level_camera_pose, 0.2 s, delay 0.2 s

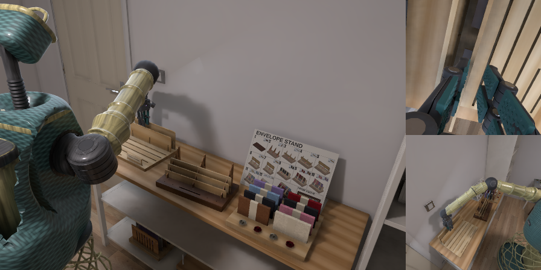R -347 806 1738, 0 100 0, -60 0 -80, 22. Base. Camera 1744, 1 45 89, 100 -3 0
R413702684500600500440500420022 B500500500

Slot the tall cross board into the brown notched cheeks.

R414709685
